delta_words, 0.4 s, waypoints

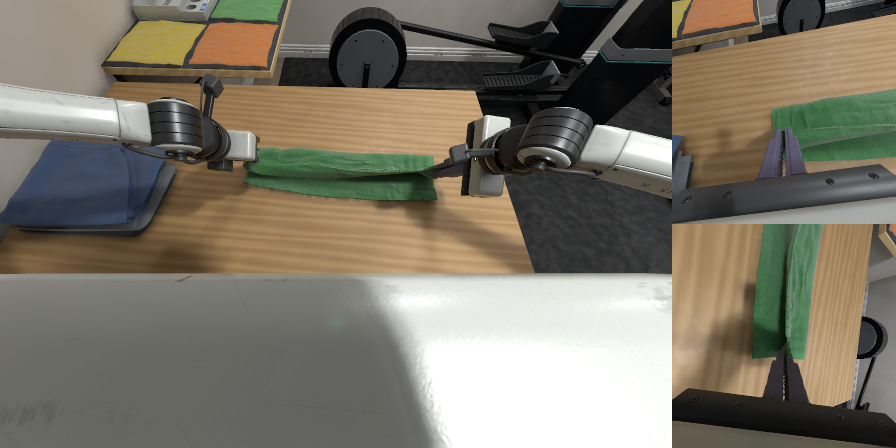R 238 454 367, -13 85 50, 8 -50 87, 3. L -204 457 412, 4 83 55, 100 0 -8, 6. Base. Head 0 63. Camera 1323, 0 89 45, 100 0 0

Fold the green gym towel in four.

R up 2 away 2 tipaway 0 open 1 L right 1 up 2 away 3 tipaway 0 open 1 E500500
